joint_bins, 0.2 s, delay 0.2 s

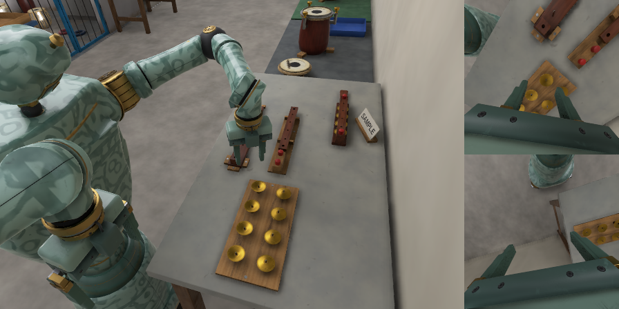R joints 141 45 -99 116 -97 117 -149, 411 -183 272, 0 0 -100, 0 100 0, 110. L joints 122 53 -105 110 135 -106 32, 486 252 138, -1 0 -100, 84 54 -1, 55. Torso joints 233. Base. Camera 707 -316 713, -32 66 -68, 92 37 -7

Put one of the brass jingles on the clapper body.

128 128 128 128 128 128 128 255 112 125 133 124 114 134 97 128 128 128 128 128
